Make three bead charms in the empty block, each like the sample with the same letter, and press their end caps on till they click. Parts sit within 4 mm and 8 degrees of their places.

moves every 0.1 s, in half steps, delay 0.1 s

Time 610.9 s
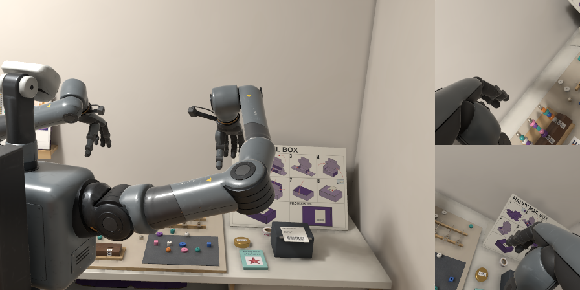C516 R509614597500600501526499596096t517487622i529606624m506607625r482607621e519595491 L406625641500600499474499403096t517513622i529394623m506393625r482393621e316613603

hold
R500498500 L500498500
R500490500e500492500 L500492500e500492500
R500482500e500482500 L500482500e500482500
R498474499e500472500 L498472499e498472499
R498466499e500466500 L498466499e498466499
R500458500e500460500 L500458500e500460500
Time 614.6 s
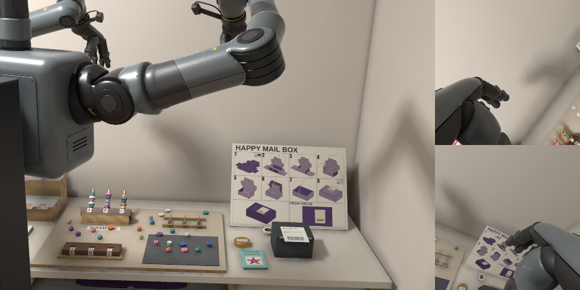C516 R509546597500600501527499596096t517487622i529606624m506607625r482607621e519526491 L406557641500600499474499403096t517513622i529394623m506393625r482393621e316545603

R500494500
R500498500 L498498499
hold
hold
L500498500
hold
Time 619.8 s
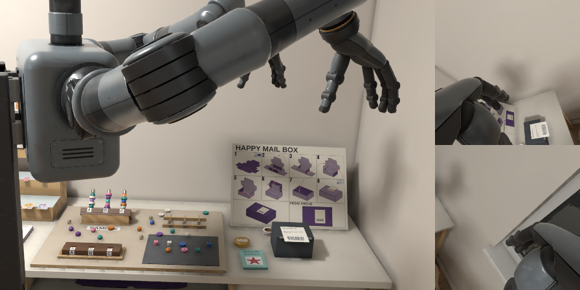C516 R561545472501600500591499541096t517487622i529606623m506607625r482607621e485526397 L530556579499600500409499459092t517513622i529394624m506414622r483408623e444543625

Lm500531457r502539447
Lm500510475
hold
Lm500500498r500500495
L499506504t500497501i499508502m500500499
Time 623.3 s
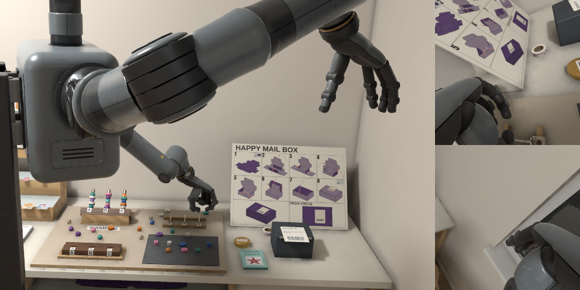C516 R561545472501600500591499541096t517487622i529606623m506607625r482607621e485526397 L491685656500599488418493443006t517470608i525438609m506456575r487460566e403584623

hold
hold
L496508500496502500500
L494516500491502501500
L493514502491500501500e519486507
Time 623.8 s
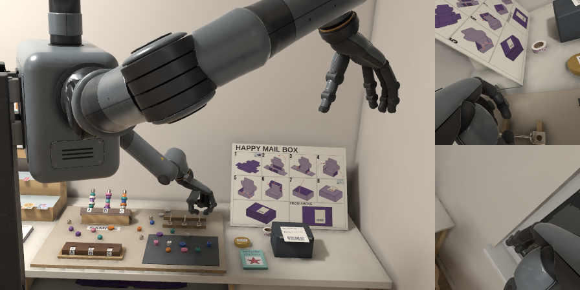C516 R561545472501600500591499541096t517487622i529606623m506607625r482607621e485526397 L491687656500599485418492444006t517470608i525438609m506456575r487460566e404583623

L494512500494500500500e517488507
L497506503e509494504
L500502500498500499500e504498501
Le502500501
hold
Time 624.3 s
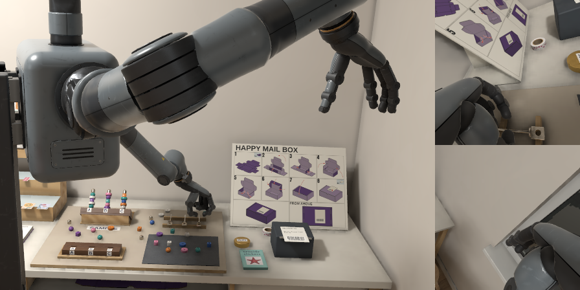C516 R561545472501600500591499541096t517487622i529606623m506607625r482607621e485526397 L490689656501598482418490444006t517470608i525438609m506456575r487460566e406581624

hold
L500516500
L500530500t500497500i500502500
L500532500t500495500i500505500
L500524500
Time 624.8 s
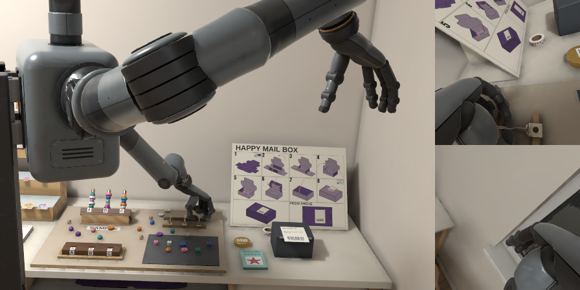C516 R561545472501600500591499541096t517487622i529606623m506607625r482607621e485526397 L490694656501598481418490444003t517468608i525440609m506456575r487460566e409585622

L500514500t500497500i500505500
Lt500498500i500505500
Lt500497500i500505500m500500501
Lt500497500i500505500
Lt500496500
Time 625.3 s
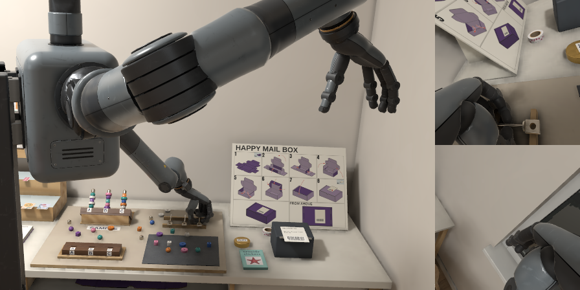C516 R561545472501600500591499541096t517487622i529606623m506607625r482607621e485526397 L490695656501598482417490444000t517464608i524448609m506456574r487460566e410586622

Lt500499499i500501499
Lt501498498i500502498m500500498r500500498
L491492494t501496497i500504497m500500497r500500497
L481472484502500501500m500500497
L471462469510502502500i500503499m500500497r500500497
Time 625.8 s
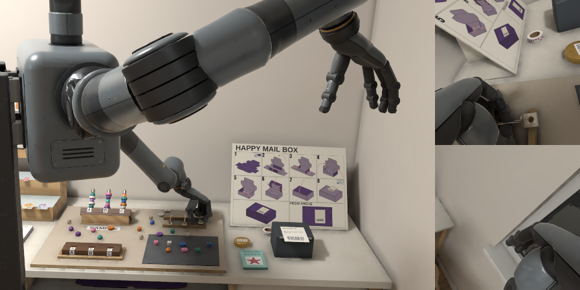C516 R562545472501600500591499541096t517487622i529606623m506607625r482607621e485526397 L488693654500598482418490444000t518460606i524451607m506456572r487460564e405585622

L464464460521500502500m500500497r500500497e404526471
L454464454532498502500t500497499i500503499m500500497e398538453
L444462450538498502500t501496499i500504498m500500497r500500497e399528450
L441460442539498500500m500500497e406518448
L437460437538498502500t501495498m500500497r500499497
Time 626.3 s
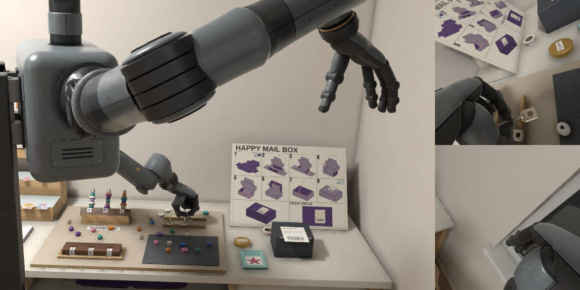C516 R561545472501600500591499541096t517487622i529606623m506607625r482607621e485526397 L475682642498599511418505443000t517460607i524451608m506456567r487460560e379591611

L434462438538498502500m500500497
L434462438538498502500r500499498
L435462436538498502500m500499498r500499499e439496452
L433462435538498502500r500499499e446490457
L433466435536498501500r500499499e452490458
